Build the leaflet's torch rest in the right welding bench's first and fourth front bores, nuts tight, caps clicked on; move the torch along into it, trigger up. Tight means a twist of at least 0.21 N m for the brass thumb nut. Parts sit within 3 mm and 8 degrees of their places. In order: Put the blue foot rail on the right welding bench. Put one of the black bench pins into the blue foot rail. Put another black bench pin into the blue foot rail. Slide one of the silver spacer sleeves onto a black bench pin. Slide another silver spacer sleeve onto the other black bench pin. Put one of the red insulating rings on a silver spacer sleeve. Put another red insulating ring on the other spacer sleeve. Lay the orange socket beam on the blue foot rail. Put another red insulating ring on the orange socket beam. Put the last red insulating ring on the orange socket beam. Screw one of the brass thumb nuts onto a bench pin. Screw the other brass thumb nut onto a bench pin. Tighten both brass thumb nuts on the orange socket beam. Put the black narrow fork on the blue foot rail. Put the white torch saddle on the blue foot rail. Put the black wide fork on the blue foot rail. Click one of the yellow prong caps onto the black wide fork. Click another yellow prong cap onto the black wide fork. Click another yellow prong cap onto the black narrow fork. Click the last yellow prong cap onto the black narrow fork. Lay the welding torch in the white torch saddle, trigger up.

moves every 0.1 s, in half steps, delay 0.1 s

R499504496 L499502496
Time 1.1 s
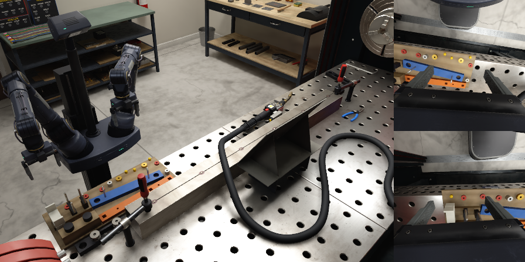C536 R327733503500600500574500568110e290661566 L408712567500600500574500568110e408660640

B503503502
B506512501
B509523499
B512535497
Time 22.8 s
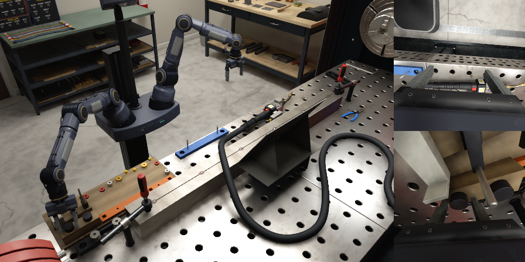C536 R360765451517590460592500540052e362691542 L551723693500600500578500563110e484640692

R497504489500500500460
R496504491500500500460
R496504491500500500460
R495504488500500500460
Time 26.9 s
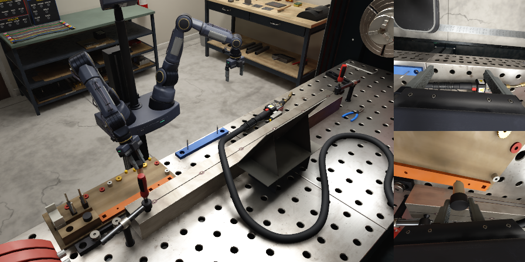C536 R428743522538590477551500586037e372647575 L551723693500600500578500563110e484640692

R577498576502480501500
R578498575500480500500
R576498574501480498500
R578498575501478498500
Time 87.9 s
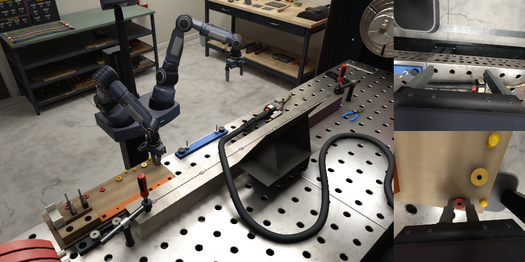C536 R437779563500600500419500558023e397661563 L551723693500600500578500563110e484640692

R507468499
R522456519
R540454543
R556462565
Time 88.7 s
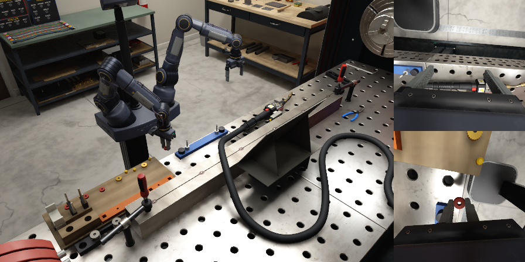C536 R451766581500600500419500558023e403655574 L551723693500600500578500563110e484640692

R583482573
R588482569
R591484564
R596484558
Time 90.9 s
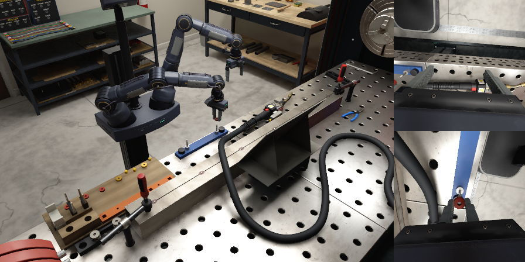C536 R520753624500600500419500558023e450683605 L551724693500600500578500563110e484640692

hold
R507514499
R507528499
R507534499
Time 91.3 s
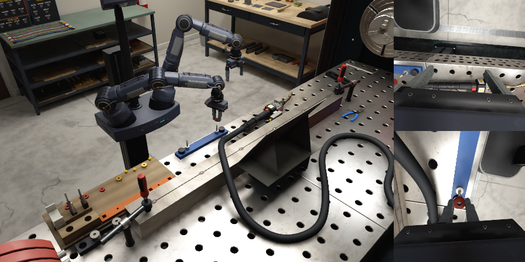C536 R520755624500600500419500558023e450683605 L551724693500600500578500563110e484640692

R509532500
R508526498
R508518498
R508510498
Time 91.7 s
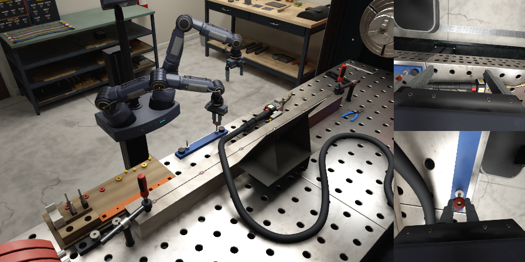C536 R520761624500600500419500558023e451686605 L551724693500600500578500563110e484640692

hold
hold
hold
R507512499
R507526499
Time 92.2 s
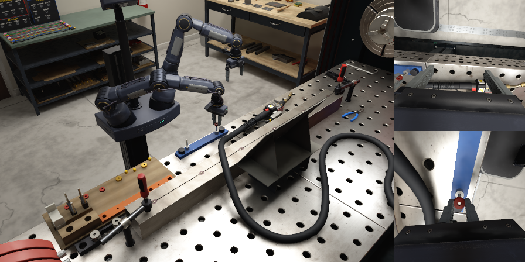C536 R520762624500600500419500558023e451686605 L551724693500600500578500563110e484640692

R508538498
R508544498
R507538499
R509526500500500500512
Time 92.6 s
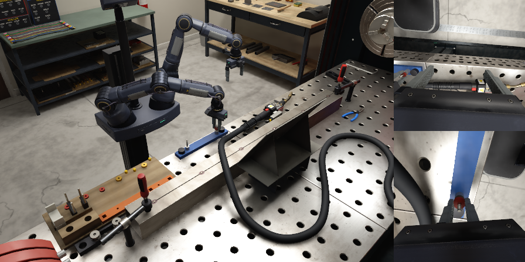C536 R520770624500600500419500558023e452689605 L551724693500600500578500563110e484640692

R509514500
hold
R508502498
hold
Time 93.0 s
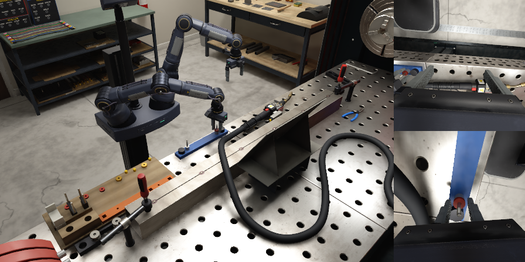C536 R520772624500600500419500558035e453691605 L551724693500600500578500563110e484640692

hold
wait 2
R507486499
R505468498
R501444494
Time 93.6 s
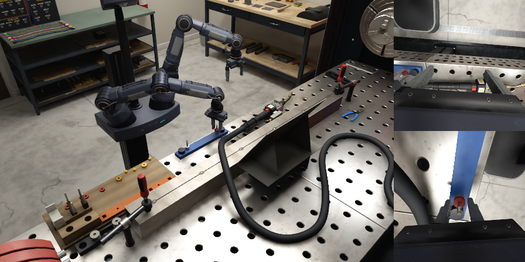C536 R520770624500600500419500558035e452690605 L551724693500600500578500563110e484640692

R488432484500502500500
R458446463
R431478444502504501500
R415494430502506501500
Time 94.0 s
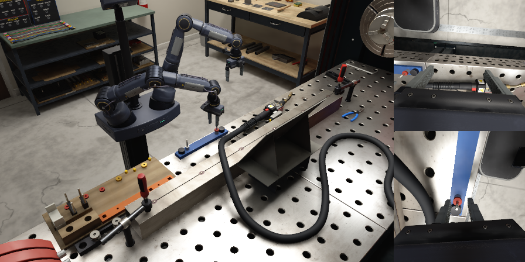C536 R513758619501600500419501559035e447680601 L551724693500600500578500563110e484640692

R412498431
R412498431499504502500
R416498433499504502500
R414500432501504503500
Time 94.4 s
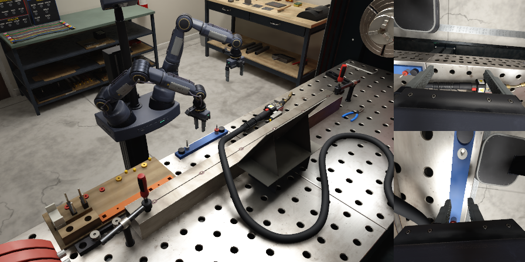C536 R493757604501600500422501562035e432666589 L551724693500600500578500563110e484640692

R416500433501504503500
R416498433501506503500
R414498432500506500500
R415498430500504500500
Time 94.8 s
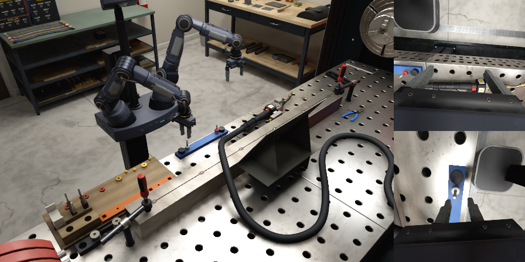C536 R474757590500600500424500565035e417658581 L551724693500600500578500563110e484640692

R415498430502504501503
R416498433501504503500
R414498432499504502500
R414498432500504500500
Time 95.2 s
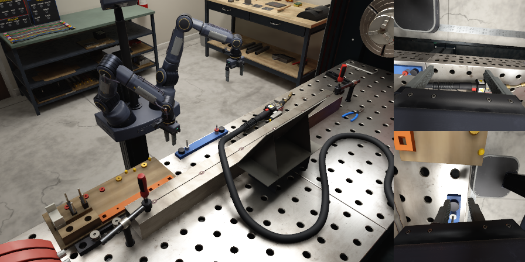C536 R454756576500600500426500568038e401653575 L551724693500600500578500563110e484640692

R413498429500506500500
R415498430
R415498430499504502500
R415498430501506503500
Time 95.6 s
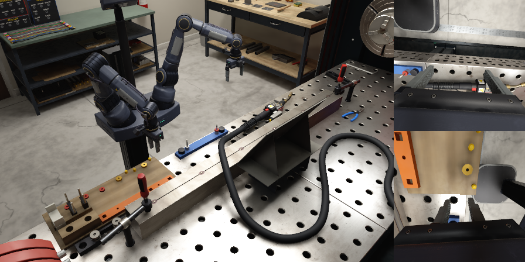C536 R434756562500600500429500570038e386649573 L551724693500600500578500563110e484640692

R415498430
R413498429500504500500
R417498431500506500500
R413496429500506500500
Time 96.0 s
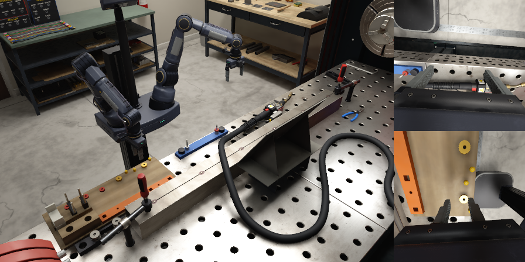C536 R415755548500600500431500573038e375648573 L551724693500600500578500563110e484640692

R413498429500504500500
R413498429499504502500
R413498429499504502500
R413498429500504500500
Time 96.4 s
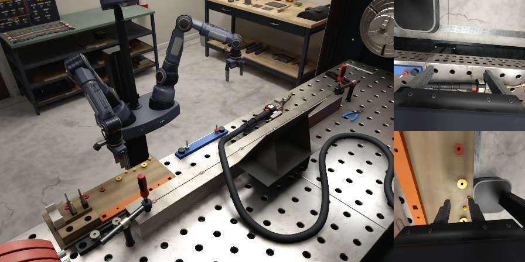C536 R396755533500600500434500575038e367649573 L551723693500600500578500563110e484640692

R412502431500506500500
R422522439
R440542451499504502500
R466546467
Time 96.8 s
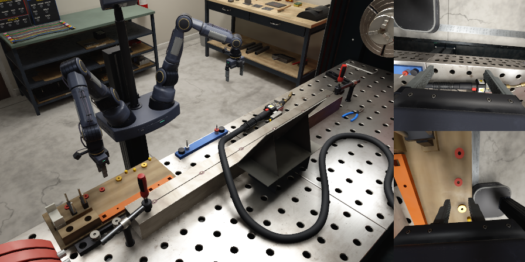C536 R379757521500600500436500577038e362652570 L551723693500600500578500563110e484640692

R485540485
R498524492
hold
hold
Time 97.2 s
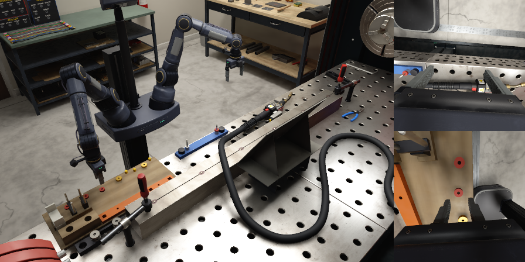C536 R376764518500600500437500578038e362656565 L551723693500600500578500563110e484640692

R500502496
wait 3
R498504495
hold
R499502493
hold
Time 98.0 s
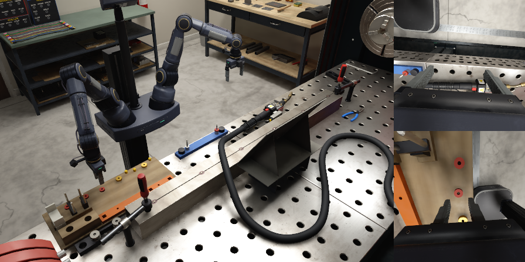C536 R375764518499600500437500578038e362656565 L551723693500600500578500563110e484640692

hold
R500512496
R501526494
R499540493
R500550491
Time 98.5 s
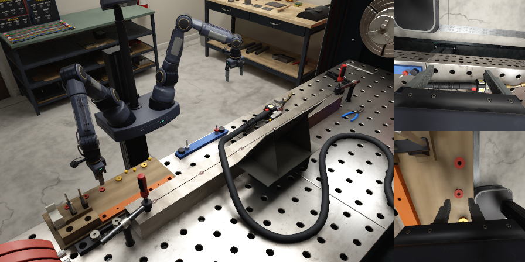C536 R375766518499600500437500578038e362657564 L551723693500600500578500563110e484640692

R499552493
R499546493
R500534496
R500522496
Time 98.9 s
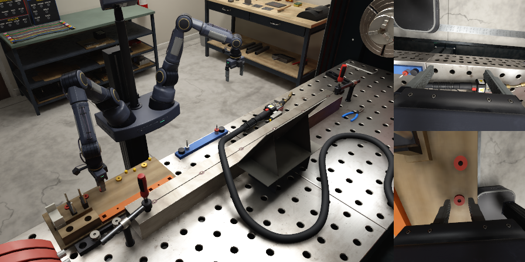C536 R375776518499600500437500578038e364662559 L551723693500600500578500563110e484640692

R500512496501498498500
hold
R500504496500500500500
hold
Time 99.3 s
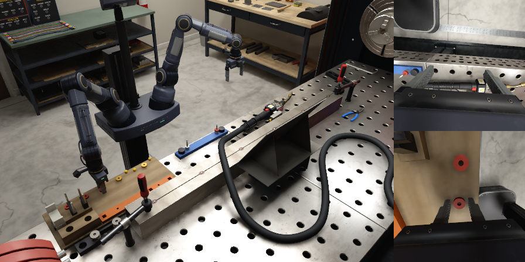C536 R375779518500600500436500577038e363664557 L551723693500600500578500563110e484640692

R501504494500500500462
R501502494
hold
hold
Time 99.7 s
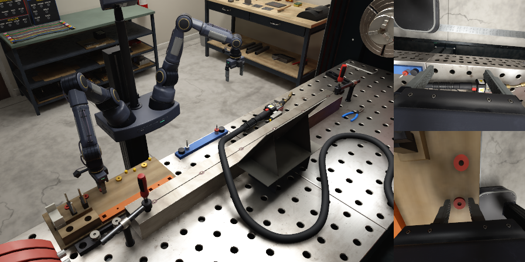C536 R376779518500600500436500577037e364664557 L551723693500600500578500563110e484640692

hold
hold
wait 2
R500490496
R504474497
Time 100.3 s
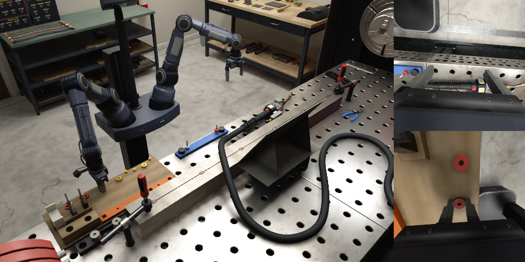C536 R375779518500600500436500577024e364663557 L551723693500600500578500563110e484640692

R524458511
R545454527
R565466543
R579482551
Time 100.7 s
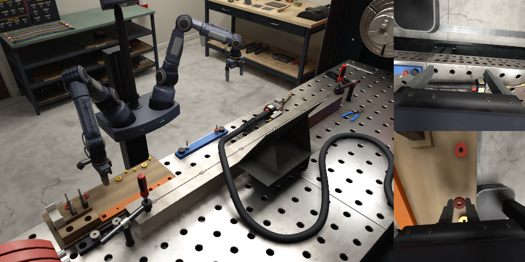C536 R382769522500600499436500577024e364658563 L551723693500600500578500563110e484640692

R588488555
R586488554
R585488554
R587488557
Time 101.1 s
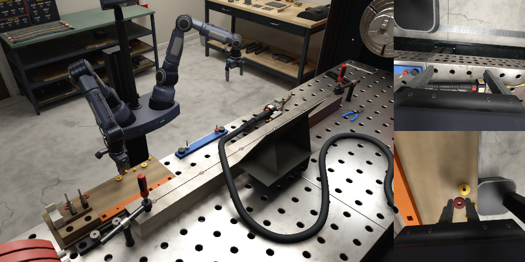C536 R401766535500600500436500577024e371653567 L551723693500600500578500563110e484640692

R585488556
R588486555
R586486554
R589486554e505460557
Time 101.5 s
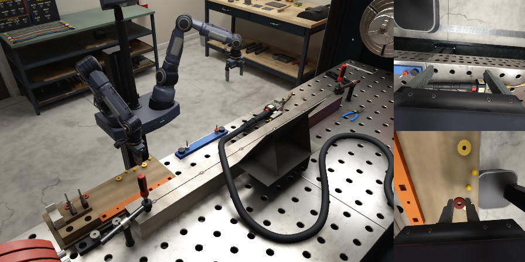C536 R419763549500600500436500577024e380651570 L551723693500600500578500563110e484640692

R590486556
R590486556
R586486554
R592486557
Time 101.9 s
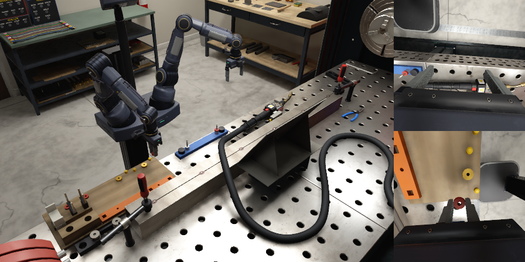C536 R438760562500600500436500577024e390650573 L551723693500600500578500563110e484640692

R592486557
R590486556
R590486556
R590486556
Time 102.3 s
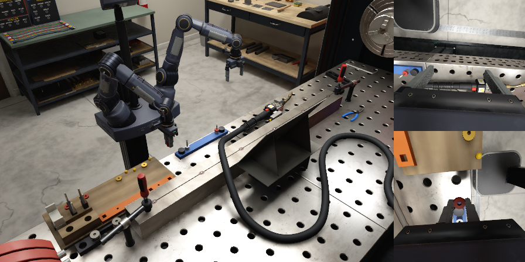C536 R457757575500600500437500577024e402651577 L551723693500600500578500563110e484640692

R586486554
R576488549
R561492538501502498500
R542496523
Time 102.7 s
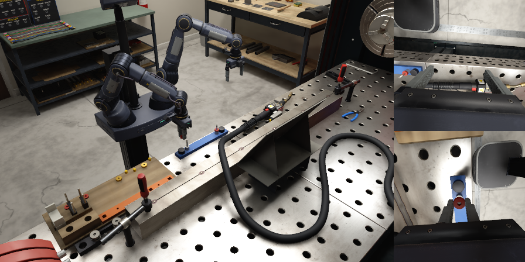C536 R473754587500600500437500577024e414654582 L551724693500600500578500563110e484640692

R525498509
hold
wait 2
R504502497
hold
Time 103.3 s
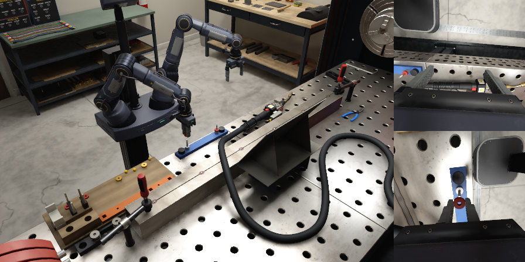C536 R477753589500600500437500578024e417656584 L551724693500600500578500563110e484640692

R507502499
hold
hold
hold
R504514497
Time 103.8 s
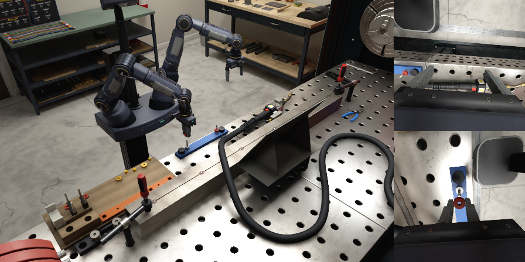C536 R477753589500600500437500578024e417656584 L551724693500600500578500563110e484640692

R504528497
R505532496
R505528496
R505524496
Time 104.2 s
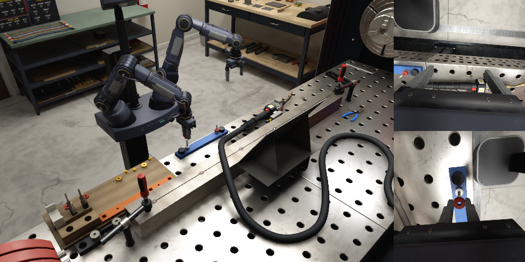C536 R477758589500600500437500578024e419657583 L551724693500600500578500563110e484640692

R504518497
R504510497
hold
hold
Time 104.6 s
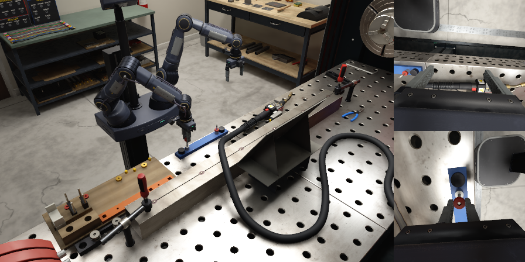C536 R477762589500600500437500578024e421659583 L551724693500600500578500563110e484640692

hold
R505512498
R505526498
R505538496
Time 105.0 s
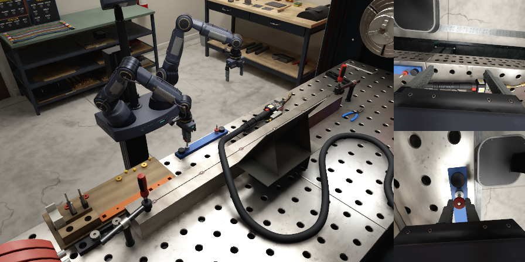C536 R477763589500600500437500578024e421659583 L551724693500600500578500563110e484640692

R505542496
R504536497
R504526497500500500511
R505514496
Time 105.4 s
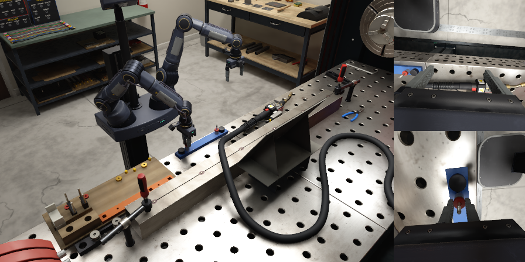C536 R477771589500600500437500578024e425663582 L551724693500600500578500563110e484640692

hold
hold
R504502497
hold
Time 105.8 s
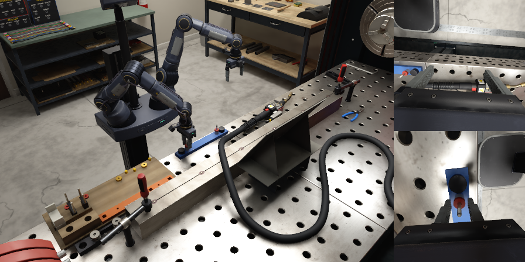C536 R477772589500600500437500578035e425664581 L551724693500600500578500563110e484640692

hold
hold
R506486497
R505468496
R499446490
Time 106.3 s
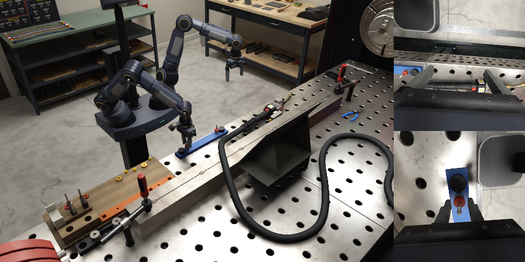C536 R477770589500600500437500578035e425663581 L551724693500600500578500563110e484640692

R492432477499498502503
R472450448
R454478422502500501505
R444496407
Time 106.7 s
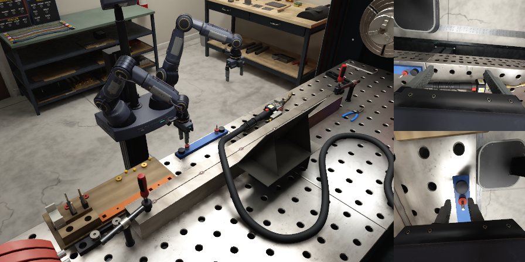C536 R472759582500600500437500577037e417657580 L551724693500600500578500563110e484640692

R442500406500500500503
R440502405
R445502406500500500503
R445502406
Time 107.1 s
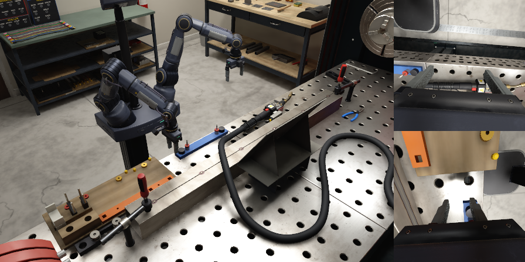C536 R458758562500600500437500577046e405656572 L551724693500600500578500563110e484640692

R440502401
R441502404
R443502405499502502505
R442502402
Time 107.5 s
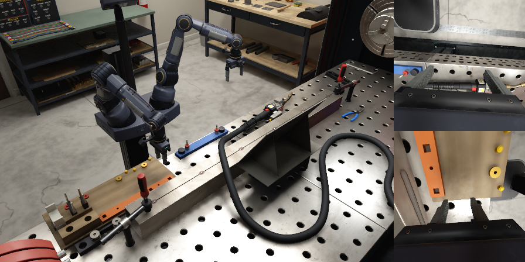C536 R445759543500600501437500578051e396658566 L551724693500600500578500563110e484640692

R440500401499500502503
R442500402
R440502401
R442502402
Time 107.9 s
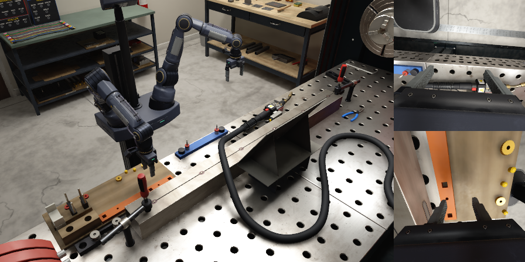C536 R432758522500600500437499578054e389662560 L551723693500600500578500563110e484640692

R440502401500500500505
R443502405
R450502413
R462502429
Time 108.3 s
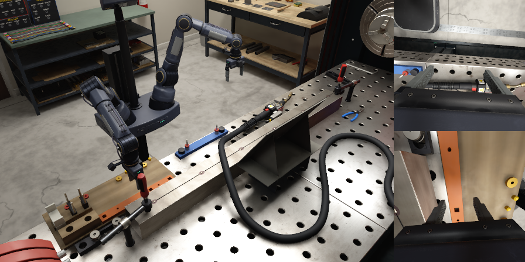C536 R419759503500600501437499578059e384668553 L551723693500600500578500563110e484640692

R475502450
R489500471
R498500483
hold
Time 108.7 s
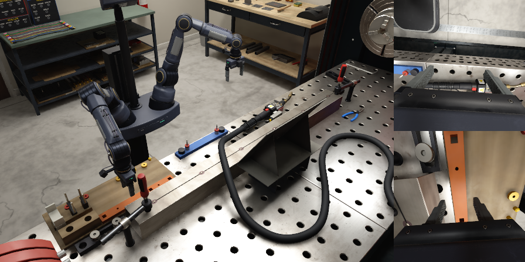C536 R414759496500600501437499578059e383673550 L551723693500600500578500563110e484640692

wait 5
R501502489
hold
hold
hold
R510508499
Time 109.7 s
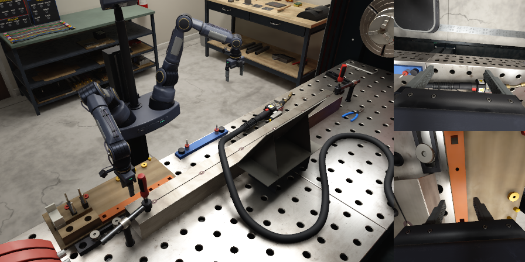C536 R413759496500600500437500578059e383673550 L551723693500600500578500563110e484640692

R521518507
R536530518e482442540
R542538523
R533548518500502500500
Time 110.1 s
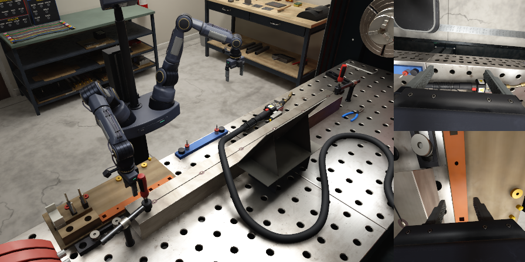C536 R417762499500600500437500578059e385673550 L551723693500600500578500563110e484640692

R519552506
R510554499
R506552494
R503540490
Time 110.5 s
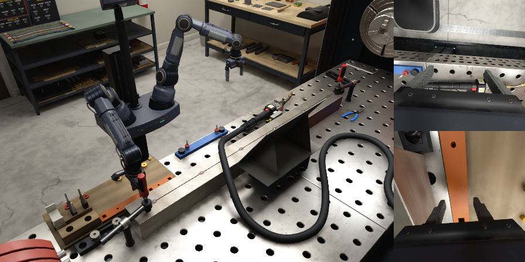C536 R422773503500600500438500578059e389676549 L551723693500600500578500563110e484640692

R503528490
hold
R502506492
hold
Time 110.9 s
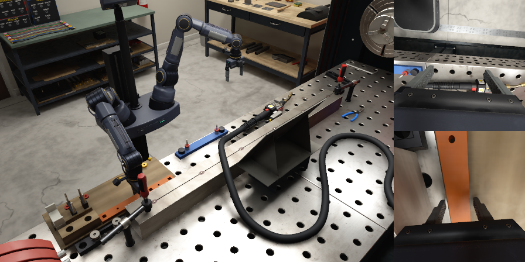C536 R422779503500600500438500578059e390679547 L551723693500600500578500563110e484640692

R502502492500500500460
R503502490500500500460
R503502490500500500460
hold
R502504492500500500460
